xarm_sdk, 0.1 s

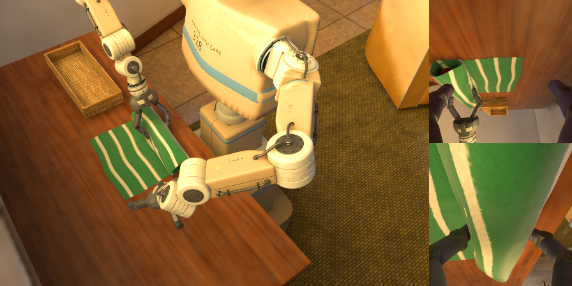R 294 -25 39, -8 42 -91, -100 0 9, 57, tips 0 -39 146, 0 35 147. L 439 237 126, 0 -65 -76, 100 0 0, 119, tips 0 68 146, 0 -67 147. Base. Camera 627 798 1059, -35 -51 -78, -83 56 0
right.set_servo_cartesian([294.4, -25.1, 38.8, 174.6, 24.5, -92.2])
right.set_gripper_position(384)
right.move_thumb(0.0, -38.6, 145.7)
right.move_index(0.0, 35.0, 146.5)
left.set_servo_cartesian([439.0, 237.0, 125.9, 179.8, 40.4, 90.0])
left.set_gripper_position(803)
left.move_thumb(0.0, 68.3, 145.9)
left.move_index(0.0, -67.4, 146.8)
base.move(0.0, 0.0, 0.0)

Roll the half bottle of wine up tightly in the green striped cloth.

right.set_servo_cartesian([283.9, -26.0, 41.2, 169.0, 24.3, -94.6])
right.set_gripper_position(285)
right.move_thumb(0.0, -12.8, 139.7)
right.move_index(0.0, -3.3, 132.7)
left.set_servo_cartesian([439.2, 237.2, 125.7, 179.8, 40.4, 90.0])
left.set_gripper_position(807)
left.move_thumb(0.0, 68.1, 145.9)
left.move_index(0.0, -68.0, 147.1)
